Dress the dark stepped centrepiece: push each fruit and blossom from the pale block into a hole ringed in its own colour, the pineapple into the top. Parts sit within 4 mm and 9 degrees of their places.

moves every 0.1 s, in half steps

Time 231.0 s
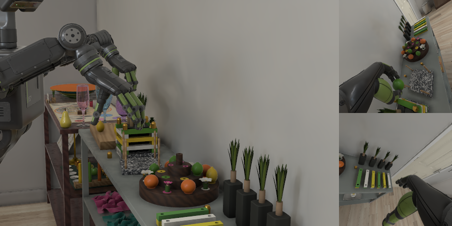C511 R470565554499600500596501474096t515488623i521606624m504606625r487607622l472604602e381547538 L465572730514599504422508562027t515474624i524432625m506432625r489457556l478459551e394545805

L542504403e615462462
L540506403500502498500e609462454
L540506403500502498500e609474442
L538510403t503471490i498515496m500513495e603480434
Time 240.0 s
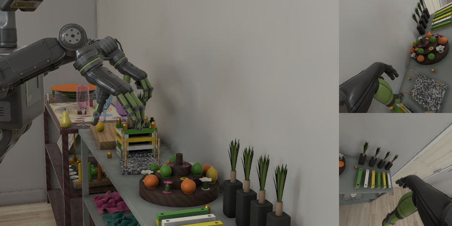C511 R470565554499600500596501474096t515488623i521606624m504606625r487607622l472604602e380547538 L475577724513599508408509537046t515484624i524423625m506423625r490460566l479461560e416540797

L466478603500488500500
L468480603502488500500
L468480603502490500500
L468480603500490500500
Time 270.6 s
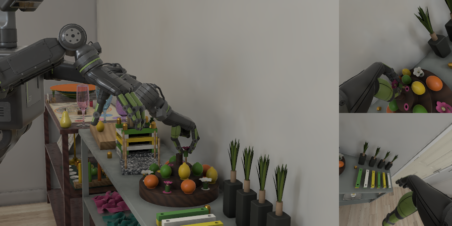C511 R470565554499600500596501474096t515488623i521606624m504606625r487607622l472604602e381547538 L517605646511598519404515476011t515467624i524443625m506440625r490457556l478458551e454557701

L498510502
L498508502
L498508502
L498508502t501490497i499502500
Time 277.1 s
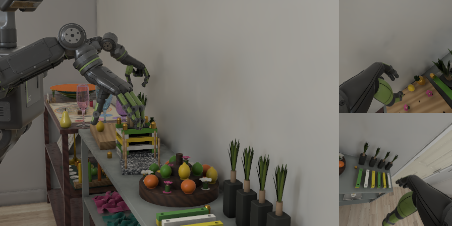C511 R469565554499600500596501474096t515488623i521606624m504606625r487607622l472604602e381547538 L470578809507599515404510476038t515480624i524427625m506426625r490460566l479461559e370547806

L469578573
L473582570
L475586568500500500500
L479586564
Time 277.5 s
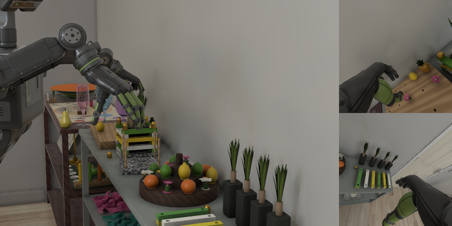C511 R469565554499600500596501474096t515488623i521606624m504606625r487607622l472604602e381547538 L464596824505599514404509475038t515480624i524427625m506426625r490460566l479461559e363546804

L483584558e504506502
L485580548500500500500e508508502
L491566534
L494554522
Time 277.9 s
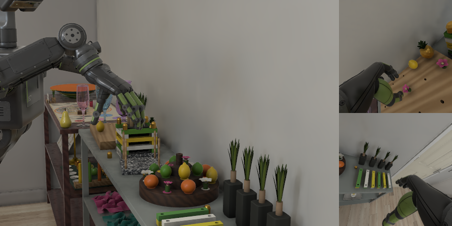C511 R469565554499600500596501474096t515488623i521606624m504606625r487607622l472604602e381547538 L461613834505599514404509475038t515480624i524427625m506426625r490460566l479461559e365547805

L496540508
L498528502500500500500
L500516498
L500510498
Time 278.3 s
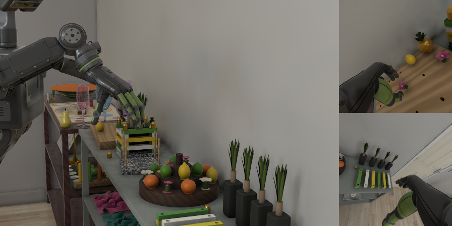C511 R469565554499600500596501474096t515488623i521606624m504606625r487607622l472604602e381547538 L461620836505599514403508475038t515480624i524427625m506426625r490460566l479461559e367547805

hold
hold
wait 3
L500498496
hold
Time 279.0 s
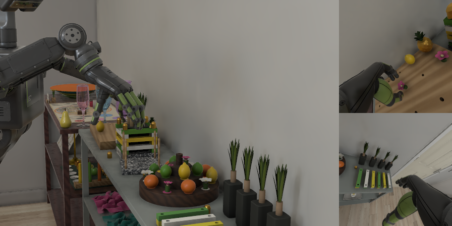C511 R469565554499600500596501474096t515488623i521606624m504606625r487607622l472604602e381547538 L461621835505599514403509475038t515480624i524427625m506426625r490460566l479461559e368547805

hold
hold
L502508500
L502518500
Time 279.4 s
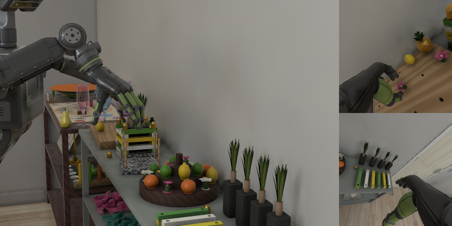C511 R469565554499600500596501474096t515488623i521606624m504606625r487607622l472604602e381547538 L461622835505599514404509475038t515480624i524427625m506426625r490460566l479461559e368547805

L502524498
L500522500
L500516500
hold
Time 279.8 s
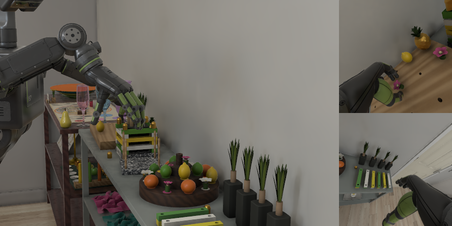C511 R470565554499600500596501474096t515488623i521606624m504606625r487607622l472604602e381547538 L462627835505599514403508475038t515480624i524427625m506426625r490460566l479461559e370548806

L500502498
hold
hold
L498496500
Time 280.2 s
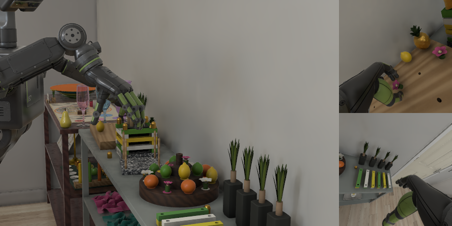C511 R469565554499600500596501474096t515488623i521606624m504606625r487607622l472604602e381547538 L462627835505599514403508475038t515480624i524427625m506426625r490460566l479461559e371548806

hold
Lt500496500i500504500m500504500
hold
Li500504500m500504500
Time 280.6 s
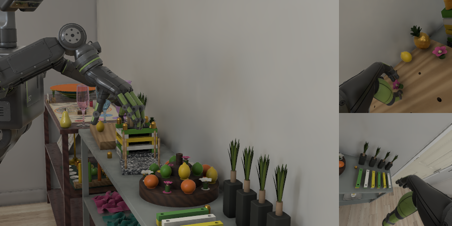C511 R469565554499600500596501474096t515488623i521606624m504606625r487607622l472604602e381547538 L461627835505599514404508475032t515476624i524430625m506430625r490460566l479461559e370548806

L500498500500502500500t500498500i500504500m500504500
Lt500498500i500504500m500504500
Li500504500m500504500
Lt499498500i500504500m500504500
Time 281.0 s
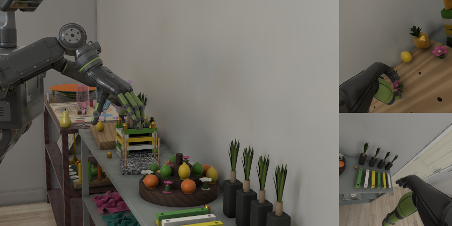C511 R469565554499600500596501474096t515488623i521606624m504606625r487607622l472604602e381547538 L461627835505599514403508476025t516475624i524435625m506434625r490460566l479461559e370548806

Lt499497500i500504500m500504500
Li500504500m500504500
Lt500502500i500504500m500504500
Li500504500m500499500
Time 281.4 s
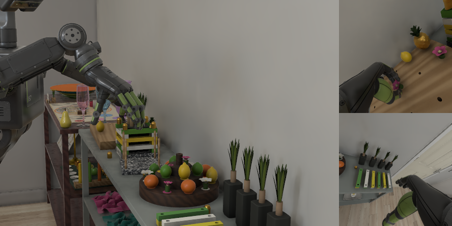C511 R469565554499600500596501474096t515488623i521606624m504606625r487607622l472604602e381547538 L461627835505599514403508476019t515473624i524439625m506438625r490460566l479461559e371548806

Li500504500
Lt500500501i500501500m501500500
L500490498t501493499i499501499m500504499r500500499l500500499
L500480498t500495500i500502500m500504500r499500500l500501500
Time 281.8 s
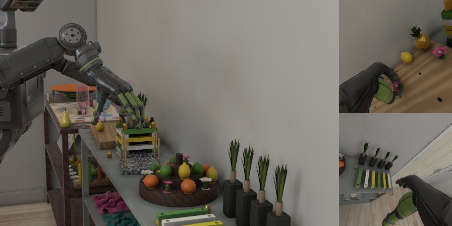C511 R470565554499600500596501474096t515488623i521606624m504606625r487607622l472604602e381547538 L462626835505599514403509476017t515473624i523442625m506439625r490460566l479461559e370547806

L500466500t500495500m500504500
L500456498t500497500i500501500m500501499
L504442490t501491498i499502499m500503498r500499498l500499498
L510430480500502500500t501486496i499505498m500505497r501500497l501500497e480502498
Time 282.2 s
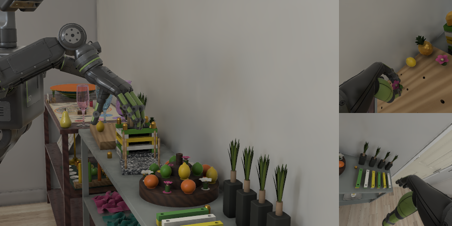C511 R469565554499600500596501474096t515488623i521606624m504606625r487607622l472604602e381547538 L462615834505599514403509476012t515469624i523443625m506440624r490460565l478461558e367547805

L521420458500504500500i499505498l501499497e488504498
L529418442500504500500t500493498r500500497l501499497e502504500
L537422431500506500500r500500497
L541428423500506500500m499506499r500500497l500500498
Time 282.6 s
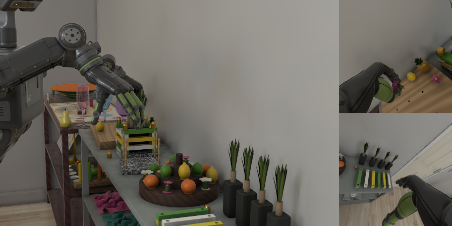C511 R469565554499600500596501474096t515488623i521606624m504606625r487607622l472604602e381547538 L469599822506599514402509480011t515468623i523444624m507441624r490460561l479460555e366547805

L543434421500506500500m499505499r500500497l500500498
L547438419500506500500
L549440419t500492498r500499497l500499498
L549440419498504500500
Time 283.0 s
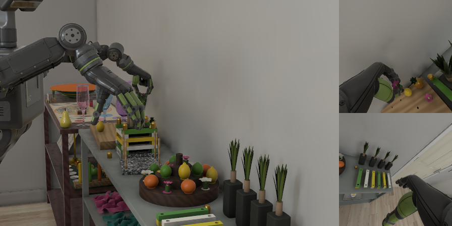C511 R469565554499600500596501474096t515488623i521606624m504606625r487607622l472604602e381547538 L478587807506599514402509483011t515468624i523444624m506441625r490460558l479460553e376547806

L549444417498506500500
L548452413500506500500r499499499l500499499
L544462407500506500500
L538468403500506500500
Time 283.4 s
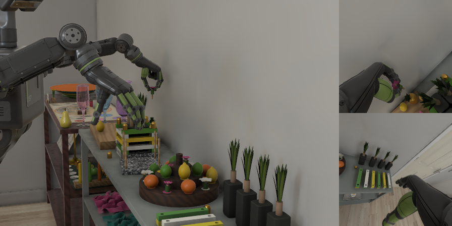C511 R470565554499600500596501474096t515488623i521606624m504606625r487607622l472604602e381547538 L489576785507599513401509487011t515468624i523444624m506441625r490459557l478458551e391547805

L534476397500506500500r500498499
L530482394500506500500e574492477
L526488394500506500500e572488475
L522490392500506500500
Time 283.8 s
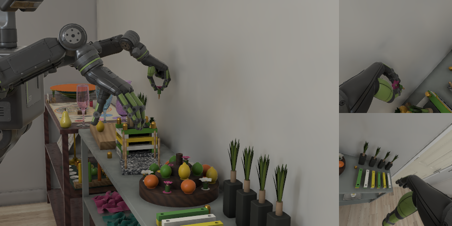C511 R470565554499600500596501474096t515488623i521606624m504606625r487607622l472604602e381547538 L495573766507599513401508491011t515468624i523444624m506441625r490457556l478458551e407546801

L520492392500504500500
L518494392500504500500
L518496390500506498500
L518496392500506498500
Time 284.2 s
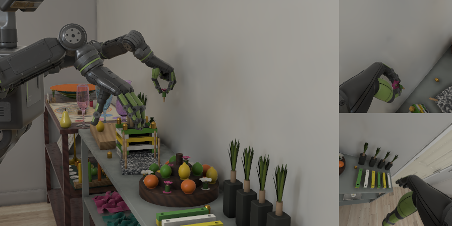C511 R470565554499600500596501474096t515488623i521606624m504606625r487607622l472604602e381547538 L501572739508599513401509495011t515468624i523444624m506441625r490457556l478458551e424544792

L518498392498506500500e573488439
L516500392498506500500e567486437
L516502394e567490427
L516504394500504500500e563494423
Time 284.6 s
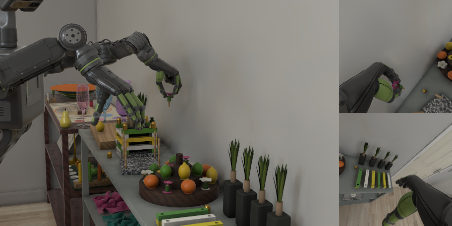C511 R470565554499600500596501474096t515488623i521606624m504606625r487607622l472604602e380547538 L505572718509599512400509498011t515468624i523444624m506441625r490457556l478458551e439542778

L514506394500506500500e557494419
L514508394500506498500
L514510396500506498500
L514516396498506500500
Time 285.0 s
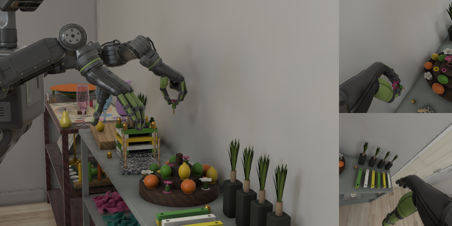C511 R470565554499600500596501474096t515488623i521606624m504606625r487607622l472604602e380547538 L509575692509599512400509503011t515468624i523444624m506441625r490457556l478458551e451542760

L514520396498506500500t499492498i500504499
L514526398e528504408
L514536400500504498500t499490497m500505498
L512544406500506498500t500491498
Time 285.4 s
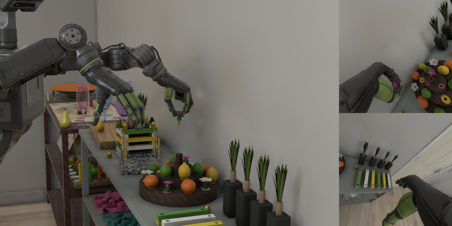C511 R470565554499600500596501474096t515488623i521606624m504606625r487607622l472604602e380547538 L513581672509599512401508506011t514468623i524445625m506441625r490457556l478458551e457543741

L507556422500506500500t500489497i499504499m500506497
L507562440498504498500t501488497m500507497
L503562464498504498500t501487496i498505498
L500552484t501486496i498506498m500508497
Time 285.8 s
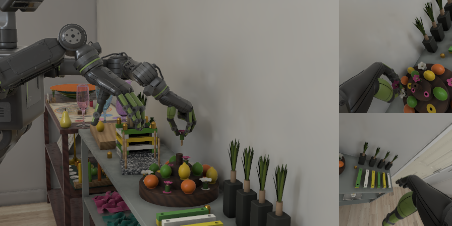C511 R470565554499600500596501474096t515488623i521606624m504606625r487607622l472604602e381547538 L515595658510599512401508510010t514468623i523445625m506441625r490457556l478458551e459551728

L498538496t501487496e500516488
L498528500t501489497i499505498m500507497
L498518502t501492498i500504499m499506498
L496510502
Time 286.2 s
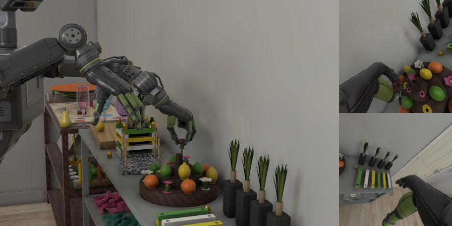C511 R470565554499600500596501474096t515488623i521606624m504606625r487607622l472604602e380547538 L515601657510599511401509510010t514468624i524444625m506441625r490457556l478458551e459554727

L498502504
hold
hold
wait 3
L496496504
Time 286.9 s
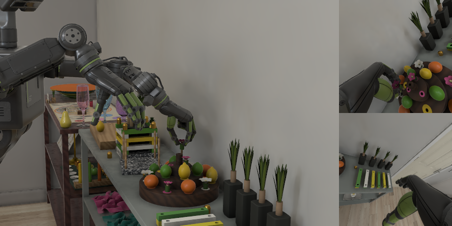C511 R470565554499600500596501474096t515488623i521606624m504606625r487607622l472604602e380547538 L515602658510599511401509510010t515468624i524445625m506442625r490457556l478458551e458554728

hold
hold
L498498504
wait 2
L498502500498500500500
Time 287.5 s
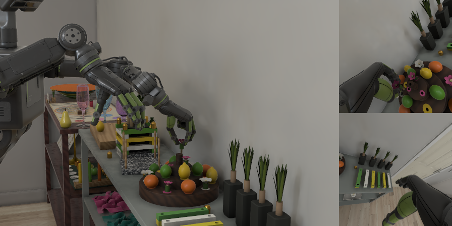C511 R470565554499600500596501474096t515488623i521606624m504606625r487607622l472604602e380547538 L515601658510599511401509510010t515468624i524445625m506442625r490457556l478458551e458554728

L498506498496500500500
L498508498494500500500
L500510500
L498510500
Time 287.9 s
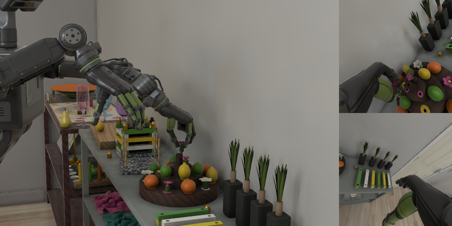C511 R470565554499600500596501474096t515488623i521606624m504606625r487607622l472604602e380547538 L515603657510599508401509510010t515468624i524445625m506442625r490457556l478458551e458556729

L498510502498500500500
L498508502
L498508502
L498508502
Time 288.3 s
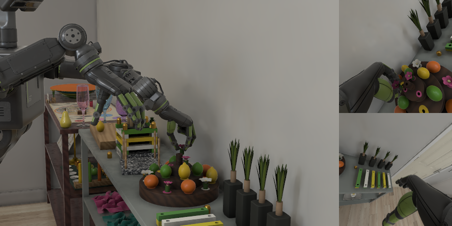C511 R470565554499600500596501474096t515488623i521606624m504606625r487607622l472604602e380547538 L515606657510599508401509509010t515468624i524445625m506442625r490457556l478458551e458557729

L498510502
L498510504
L498510504
L498510504
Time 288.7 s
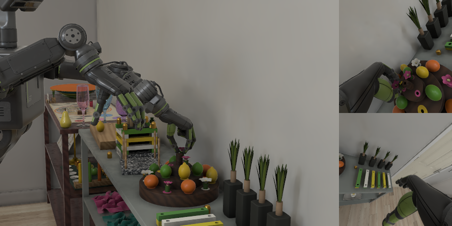C511 R470565554499600500596501474096t515488623i521606624m504606625r487607622l472604602e380547538 L515608657510599507401509510010t515468624i524445625m506442625r490457556l478458551e458559729

L498510504t501490497i499505498m500506497
L498510504t501488497i498506498m500507497
L498512504t502486496i498507497m500508496
L498512504
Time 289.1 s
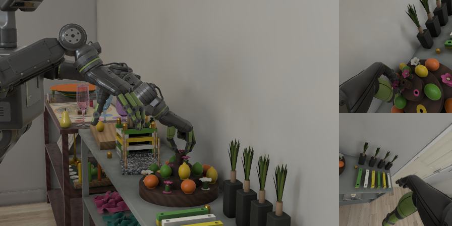C511 R470565554499600500596501474096t515488623i521606624m504606625r487607622l472604602e380547538 L515610657510599507401509510010t515468624i523445625m506442625r490457556l478458551e458560729

L498512504
L498512502t501486496i499506498m500507497
L498512502
L498510502
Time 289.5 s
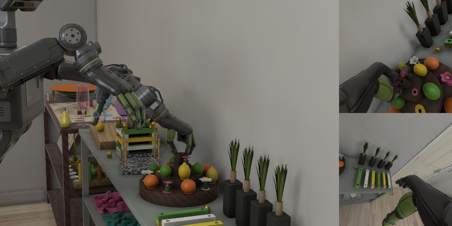C511 R470565554499600500596501474096t515488623i521606624m504606625r487607622l472604602e380547538 L515612657510599508401509509009t515468624i524445625m506442625r490457556l478458551e458561729

hold
L500498502
hold
hold
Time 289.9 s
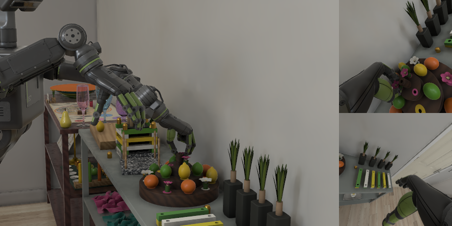C511 R470565554499600500596501474096t515488623i521606624m504606625r487607622l472604602e381547538 L515612657510599508401509509010t515468624i524445625m506442625r490457556l478458551e458561728

hold
hold
hold
L496498504t501490497i499504498m500505498
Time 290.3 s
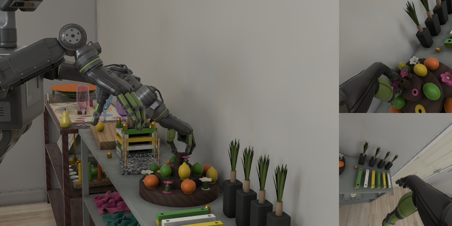C511 R470565554499600500596501474096t515488623i521606624m504606625r487607622l472604602e381547538 L515612657510599508401509509010t515468624i524445625m506442625r490457556l478458551e458561728

Lt500497499i500501499m500502499
Lt500501500i500499500m500499500
L498498502t500503500i500497500m500497500
Lt500505500i500493500m500493500
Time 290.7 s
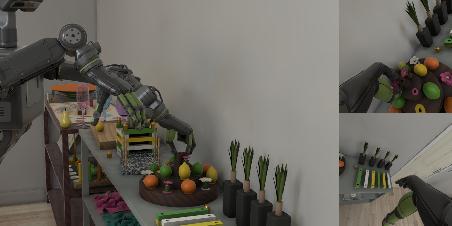C511 R470565554499600500596501474096t515488623i521606624m504606625r487607622l472604602e380547538 L515612658510599508401509509014t515470624i524443625m506440625r490457556l478458551e458561729

L498496502t500514500i500483500m500484500r500500503l500500503
L498488502t500510500i500482500r500501504l501502505
L498476502t500505500i500489500m500492500r500502507l500501503
L500464502m500499500r500501504l501502504
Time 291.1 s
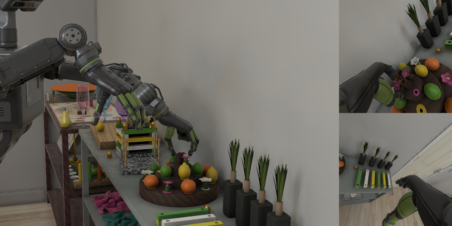C511 R470565554499600500596501474096t515488623i521606624m504606625r487607622l472604602e380547538 L515609658510599507401509510040t515480624i524426625m506426625r490459562l478459555e458560729

L498454504r500500503l500501504
L496438510500502500500r500500502l501501503
L494426522500504500500r500500502l500500502
L487420546500504500500e499456548
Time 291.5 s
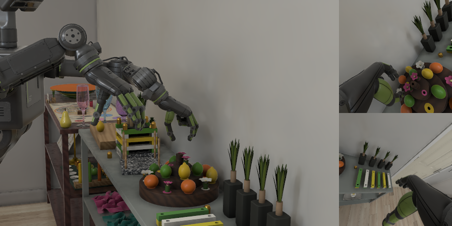C511 R470565554499600500596501474096t515488623i521606624m504606625r487607622l472604602e380547538 L514596660510599507401509511039t515480624i524426625m506426625r490459564l479461559e458555732

L481422570500506500500r500501501l500500501
L476430588502506500500r500501501
L472442596502506500500
L470454602500506500500
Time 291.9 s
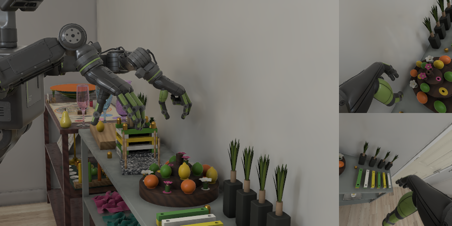C511 R470565554499600500596501474096t515488623i521606624m504606625r487607622l472604602e380547538 L509582679511599508402510516039t515480624i524426625m506426625r490459565l478461560e455547750

L470462604500506502500r500500501e462486597
L470468606500506502500e454482595
L470470608502506500500
L470476608502506500500
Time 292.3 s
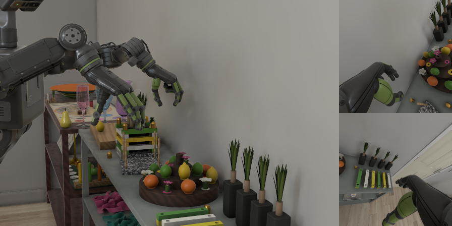C511 R470565554499600500596501474096t515488623i521606624m504606625r487607622l472604602e380547538 L502576701512599508403510520039t515480624i524426625m506426625r490459566l478461560e445544771

L470478610500506502500
L470482608500506502500
L472484608500506500500
L470486610500506500500
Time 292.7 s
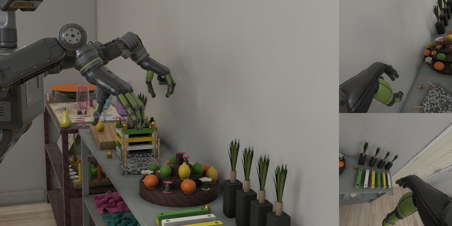C511 R470565554499600500596501474096t515488623i521606624m504606625r487607622l472604602e380547538 L496573724512599507404510525039t515480624i524426625m506426625r490459566l478461560e429545788

L470486610502506502500
L472488610502506502500
L472490610500506500500
L472490612500506500500
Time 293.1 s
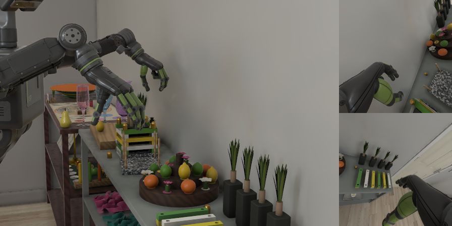C511 R470565554499600500596501474096t515488623i521606624m504606625r487607622l472604602e380547538 L490570748512599507405509529039t515480624i524426625m506426625r490459566l478461560e410547800

L474490614
L476492610500504500500
L476496612500506500500
L478504608502506500500
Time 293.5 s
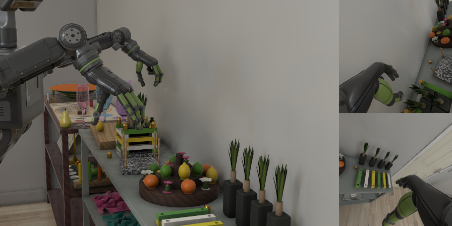C511 R470565554499600500596501474096t515488623i521606624m504606625r487607622l472604602e380547538 L485570772512599507406509533039t515480624i524426625m506426625r490459566l478461560e392547805

L478516606502506500500
L470542596502506500500
L465564581500506500500e438502505
L461580563500506500500e442502503
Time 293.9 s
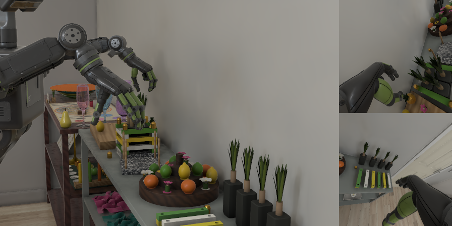C511 R470565554499600500596501474096t515488623i521606624m504606625r487607622l472604602e381547538 L478580791512599507408509537039t515480624i524426625m506426625r490459566l478461560e379547806

L461590551502506500500e450502499
L467596539502506498500e462500499
L473602530502506500500
L480598520
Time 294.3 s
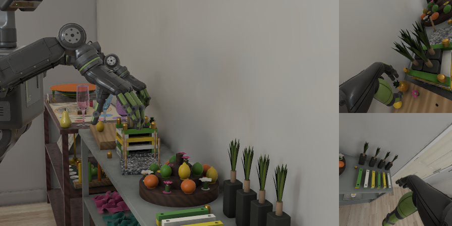C511 R469565554499600500596501474096t515488623i521606624m504606625r487607622l472604602e381547538 L472602799513599507409509541039t515480624i524426625m506426625r490459566l478461560e371547806

L486594514500504500500
L492576506
L496560502500502500500
L498542500
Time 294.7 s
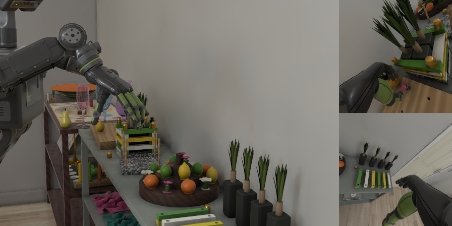C511 R470565554499600500596501474096t515488623i521606624m504606625r487607622l472604602e380547538 L470617800513599507410509543039t515480624i524426625m506426625r490459566l478461560e373547806

L498528500
L498516498
L500508498
L500504500
